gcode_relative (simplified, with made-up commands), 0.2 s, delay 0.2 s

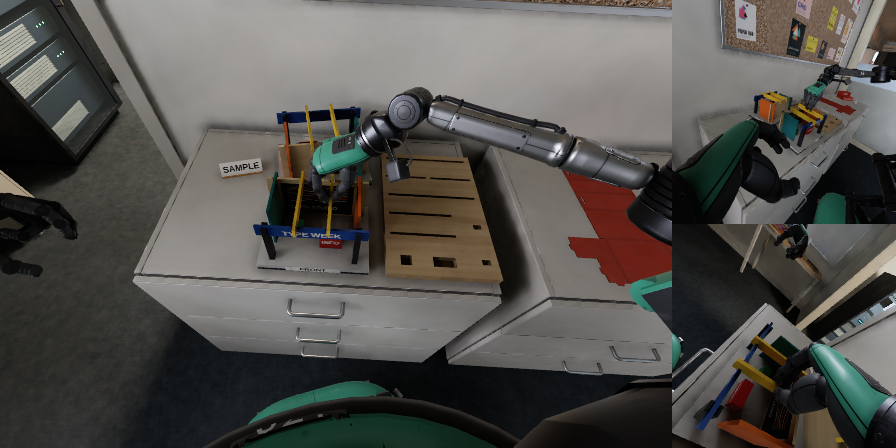R 480 -112 880, 5 4 -100, 30 95 5, 1, tips 15 38 124, 24 54 125, 7 54 125, -10 43 56, -22 41 51. L 414 312 949, -42 -64 -64, -74 65 -17, 45, tips 15 -17 125, 24 -77 125, 6 -77 126, -10 -41 66, -21 -39 60. Base. Head -14 50. Camera 113 -19 1319, 55 -16 -82, -25 -97 2

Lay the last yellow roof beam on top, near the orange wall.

T1 G91 G1 X0.7 Y0.0 Z-2.7 A0.0 B0.0 C0.0 S0.0
